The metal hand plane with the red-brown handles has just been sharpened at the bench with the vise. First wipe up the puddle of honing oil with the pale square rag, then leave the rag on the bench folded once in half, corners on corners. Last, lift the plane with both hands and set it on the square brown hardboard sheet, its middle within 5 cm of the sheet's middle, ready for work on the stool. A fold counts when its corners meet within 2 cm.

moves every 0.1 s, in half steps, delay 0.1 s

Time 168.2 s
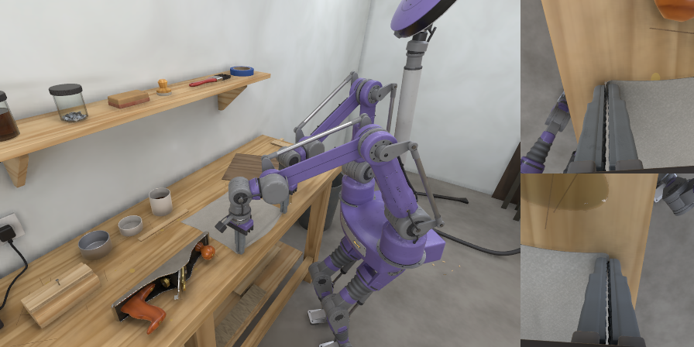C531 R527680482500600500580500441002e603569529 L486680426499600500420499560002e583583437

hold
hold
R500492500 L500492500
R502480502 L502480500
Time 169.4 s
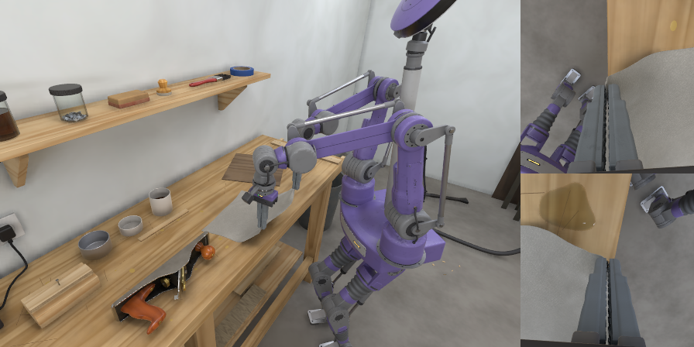C531 R538656489500600500586500449002e625570542 L504656430499600500414499551002e606572440

R552424534500484500500 L587424520500486500500
R552426534502484500500 L587424520500486500500
R554426534502486500500 L587426520500484498500
R554424534500486500500 L587426520500484498500
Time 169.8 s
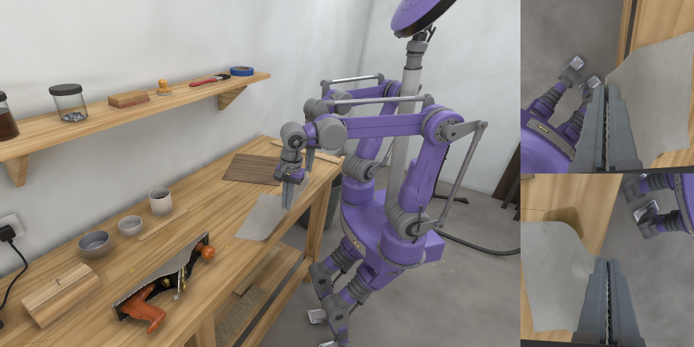C531 R550639496500600500592500460002e639574550 L523639435499600500409499541002e627568442

R552424534500484498500 L585424521502484500500
R552424534500484498500 L585424521502486500500
R552424534502486500500 L587426520500486498500
R552426532502486500500 L585426521500484498500
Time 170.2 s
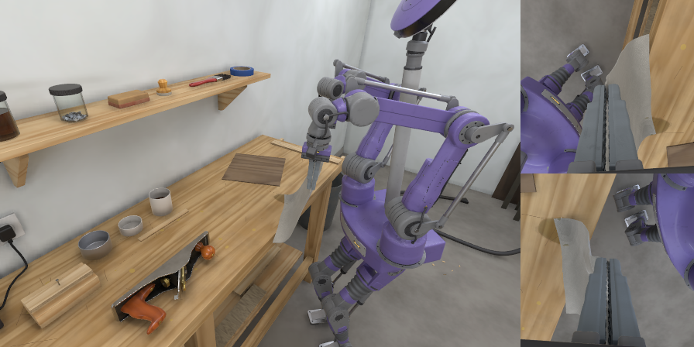C531 R562622504500600499596500471002e648579556 L542622439499600500405499530002e645570443

R548434531500486500500 L576434517500486498500
R539446526500488500500 L564444515500490500500
R528462517500492498500 L546460511500492500500
R517474510500494498500 L529474507502494498500
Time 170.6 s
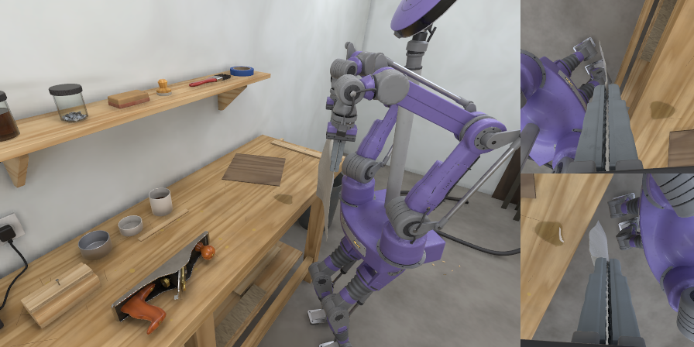C531 R572608510499600500598501480002e651582560 L559608443499600500402500520002e657572440

R507488505 L512488503
hold
R500500500
hold
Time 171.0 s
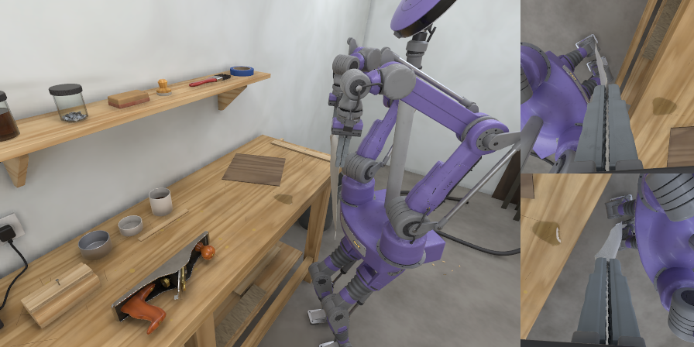C531 R574605512500600500598500483002e651582560 L562604444500600500402500517002e658573440

hold
hold
hold
hold
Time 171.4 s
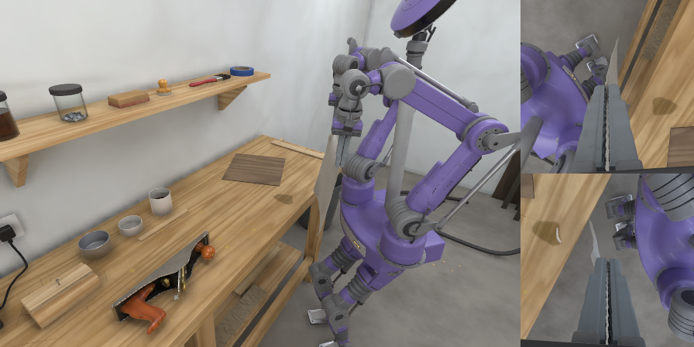C531 R575604512500600500598500483002e651582560 L562604444500600500402500518002e658573440

hold
R500514500 L500514500
R500530500 L500530500
R500552502500500498500 L500552500498500498500
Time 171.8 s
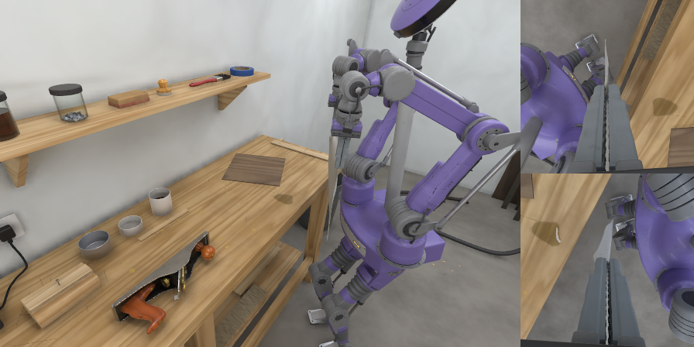C531 R574607512500600500598500483002e652583560 L562607444500600500402500518002e658573440

R498574502500500496500 L500574500498500496500
R496594500499500494500 L498594500499500494500
R498606498499500494500 L498606500499500494500
R498610500499500494500 L496612500499500494500
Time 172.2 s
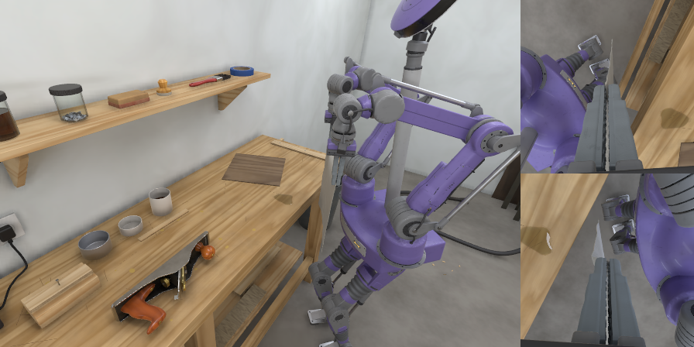C531 R574621512503600499598497483002e658586559 L562621444503600499402503518002e662574440

R498612502500500496500 L498612500499500494500
R496612500500500496500 L498610500
R494610501500500496500 L494610501500500496500
R488604501 L486604502
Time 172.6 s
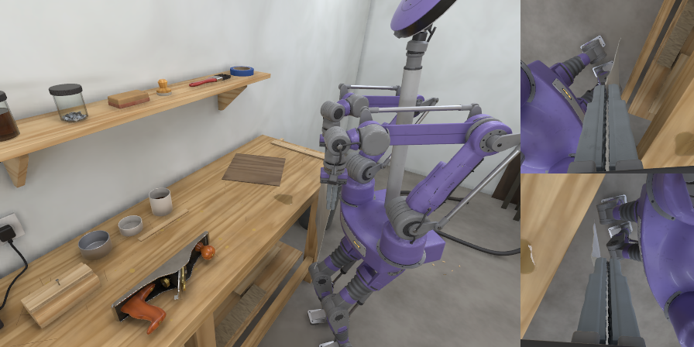C531 R573649512507600499598493482002e663588556 L562649444507600499402507518002e661574440

R478598502 L478598502500498502500
R466588506501500506500 L468588506501498506500
R458576507501500510500 L458576507501500508500
R453558507501498510500 L451560508501500510500
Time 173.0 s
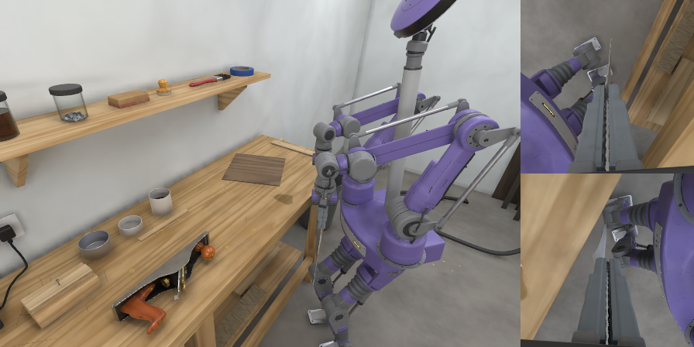C531 R569667513507600499598493482002e660584550 L557667445506600499402507517002e651571440

R449542510501500508500 L449544510501500510500
R447526510501500506500 L449526510
R449514508502500504500 L449512508
R451506508 L449504508500500502500
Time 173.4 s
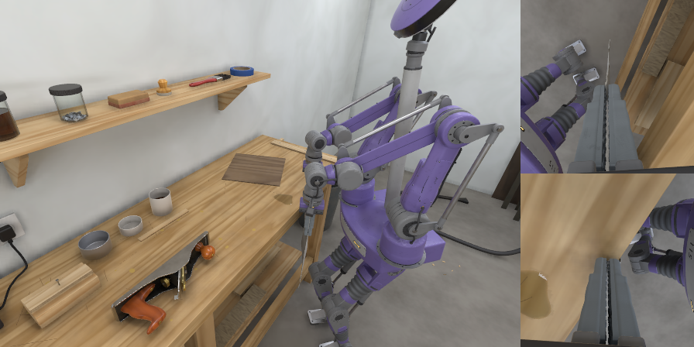C531 R557678515501600499598499483002e650577542 L545678447501600500402501517002e637569441

R451502510 L451502508
R451498510 L453500507
R451498508 L451500510
R451500508 L451500510
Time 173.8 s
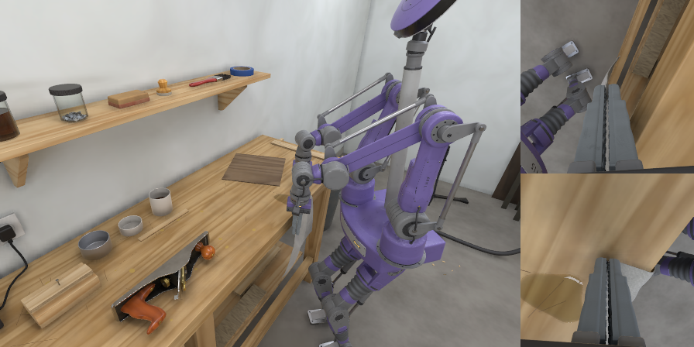C531 R546678517500600500598500482002e638572536 L534678449500600500402500517002e626568441

R451500508 L451500508
R451500508 L451498508
R451500508 L451498508
R451500510 L451500508
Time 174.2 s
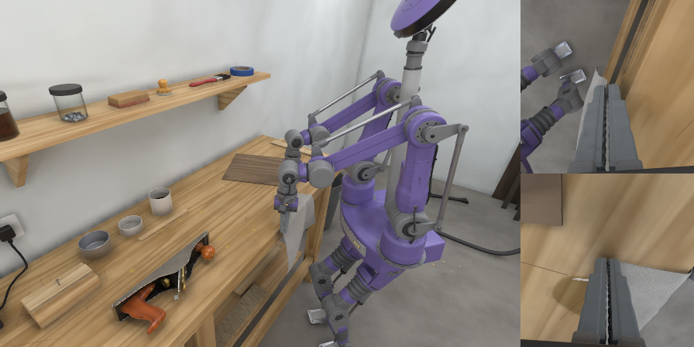C531 R535678518500600500598500483002e627569532 L523678451500600500402500517002e616569442

R451500510 L451500508
R451500508 L451500510
R451500508500500502500 L453500509
R451500510 L453500507
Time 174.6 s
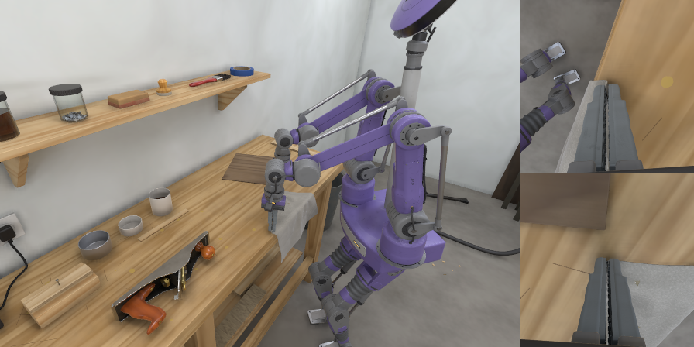C531 R526678520500600500598500482002e616568530 L514678452500600500402500517002e606572443

R451500510 L451500508
R451500508 L451500508
R451500508 L451500508
R453498507 L451500510
